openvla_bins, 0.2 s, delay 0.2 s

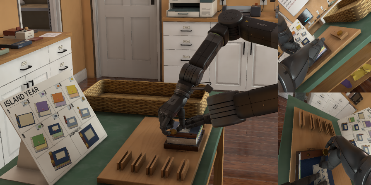R 121 147 1542, 3 95 30, -78 21 -59, 19, tips 16 23 107, 17 71 108, 7 44 74, -10 39 65, -22 39 59. L 257 168 1619, -23 88 41, 85 39 -36, 30, tips 55 -104 75, 26 -143 97, 4 -154 102, -18 -145 97, -40 -121 88. Base. Camera 667, -3 -96 -29

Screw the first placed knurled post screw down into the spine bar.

128 128 128 127 89 117 51 128 128 128 128 128 128 128 128 128 128 128 128 128 128 128 128 128 128 128 128 128 70 128 128 128 128 128 128 128 128 128 128 128 128 128 128 128 128 128 128
